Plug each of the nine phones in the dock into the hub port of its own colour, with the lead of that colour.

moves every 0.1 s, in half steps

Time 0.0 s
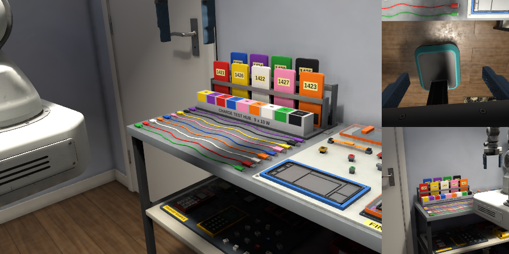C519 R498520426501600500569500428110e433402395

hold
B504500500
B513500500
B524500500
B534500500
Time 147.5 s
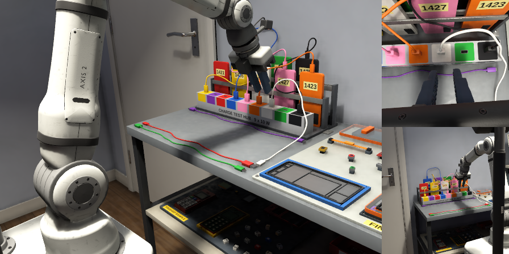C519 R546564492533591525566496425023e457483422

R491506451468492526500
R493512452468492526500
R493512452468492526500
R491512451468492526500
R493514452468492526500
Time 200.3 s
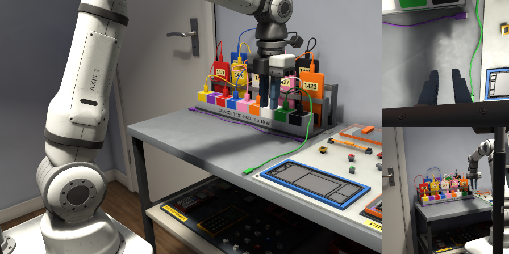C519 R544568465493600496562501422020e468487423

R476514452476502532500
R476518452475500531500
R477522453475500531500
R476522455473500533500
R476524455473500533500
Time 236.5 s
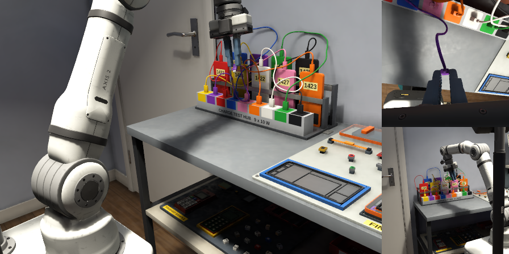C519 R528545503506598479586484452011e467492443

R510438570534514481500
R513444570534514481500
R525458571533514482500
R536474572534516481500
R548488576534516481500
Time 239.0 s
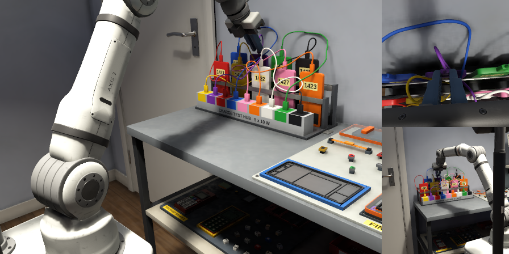C519 R552543545545581537563500423011e470496449

R500522500
R502526501
R502532501
R502534501
hold
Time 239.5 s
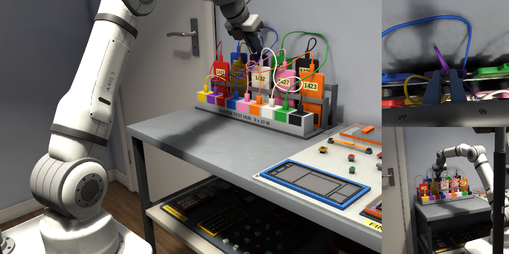C519 R552544545546580538563500423011e469496448

R502530501
R502518501
R500506500
R500502500
R500498500
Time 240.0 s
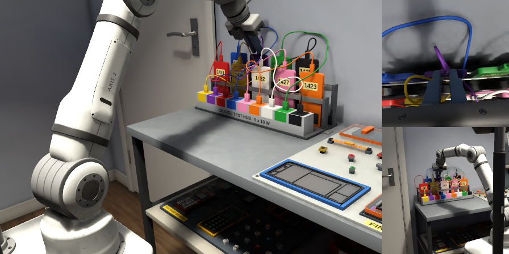C519 R552544545545581537563500423011e470496449

hold
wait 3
R500496500
hold
hold
R500496500501500498517
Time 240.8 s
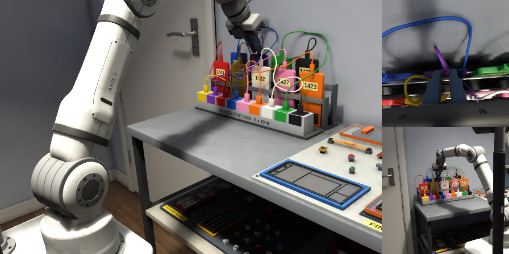C519 R552544545544582536563500423011e470497449

hold
hold
hold
hold
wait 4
R494490495
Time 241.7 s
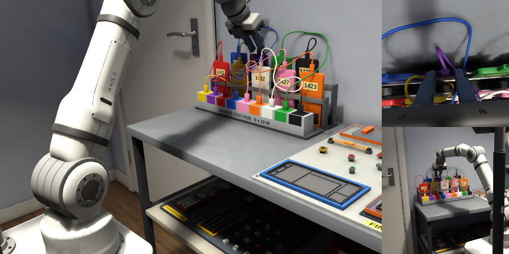C519 R552543545545582536563500423028e470496449

R488478489
R477458481
R466448472503500500500
R450452460505500496500
R440462450505500494500
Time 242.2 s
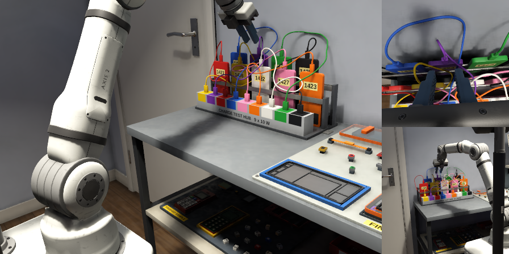C519 R545534539546580538563501423028e464491442

R431480442505500494500
R427494438505500494500
R422502434506500492500
R422504434506500492500
R422504434506500492500
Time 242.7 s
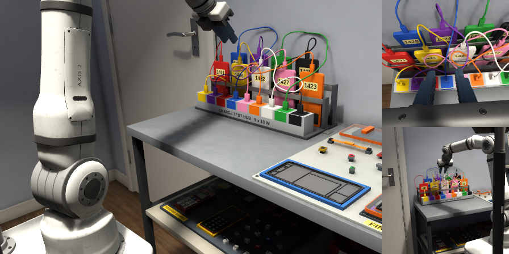C519 R526532523551575542563500423028e447482421

R423504436506500492500
R422504434506500492500
R422504434505500494500
R422504434505500494500
R425504437505500494500
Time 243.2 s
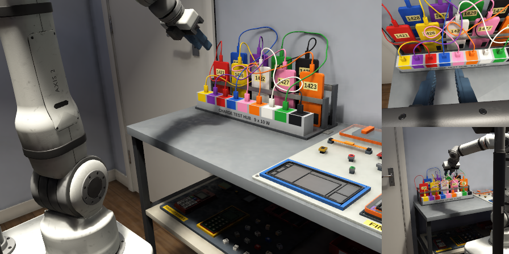C519 R506533507556569546563500423028e433481397

R430504440506500495500
R439502447505500494500
R459502465504500495500
R479502482
hold
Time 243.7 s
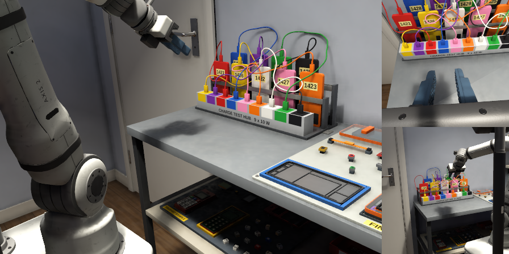C519 R493534496560564549563500423028e428484380

hold
hold
hold
hold
hold
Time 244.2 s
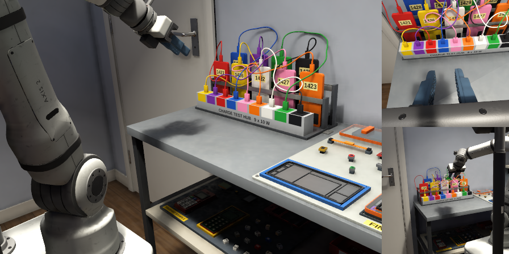C519 R493534495559564549563500423028e428484380

hold
hold
hold
hold
hold
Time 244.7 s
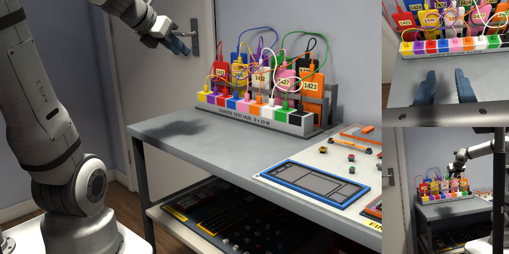C519 R493534495559564549563500423028e428484380

done
